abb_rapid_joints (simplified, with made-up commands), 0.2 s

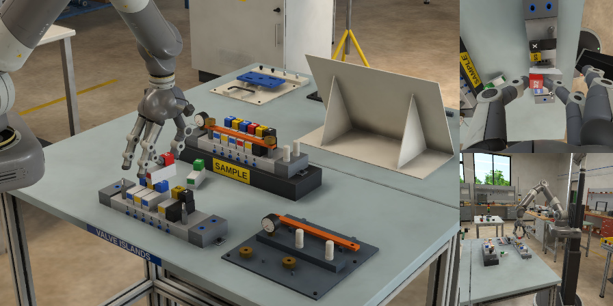R joints 52 38 64 128 -65 54 -162, 472 18 167, 0 0 -100, -97 -25 0, 22, tips 0 -24 175, 30 95 176, 0 21 178, -30 96 176. Torso joints 880. Base. Camera -142 -1549 938, 41 81 -42, 89 -46 -2
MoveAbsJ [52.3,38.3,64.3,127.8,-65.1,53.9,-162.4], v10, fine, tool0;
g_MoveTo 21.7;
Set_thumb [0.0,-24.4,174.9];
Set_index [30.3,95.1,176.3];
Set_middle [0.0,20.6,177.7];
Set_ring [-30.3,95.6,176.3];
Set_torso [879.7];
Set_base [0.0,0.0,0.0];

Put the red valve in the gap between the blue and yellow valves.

MoveAbsJ [52.8,40.0,63.8,128.1,-67.6,53.5,-168.6], v80, fine, tool0;
g_MoveTo 6.9;
Set_thumb [0.0,-8.5,169.2];
Set_index [30.3,95.5,176.3];
Set_middle [0.0,-5.0,166.1];
Set_ring [-30.3,95.5,176.4];
